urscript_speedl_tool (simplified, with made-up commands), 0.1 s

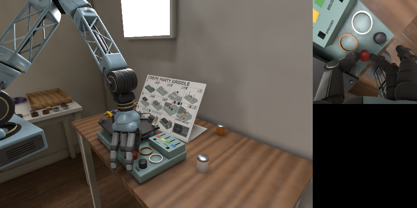R -105 414 604, 7 100 -6, -30 -3 -95, 24, tips 0 -25 175, 30 95 176, 0 22 177, -30 95 176. Base. Camera 484, -1 34 94, 100 3 0

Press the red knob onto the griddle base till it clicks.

speedl(in_tool([0.000, 0.000, 0.000, 0.00, 0.00, 0.00]), a=5)
rq_move(215)
set_thumb([0.000, 0.000, 0.000])
set_index([0.000, 0.000, 0.000])
set_middle([0.000, 0.013, -0.008])
set_ring([0.000, 0.000, 0.000])
set_base([0.000, 0.000, 0.00])
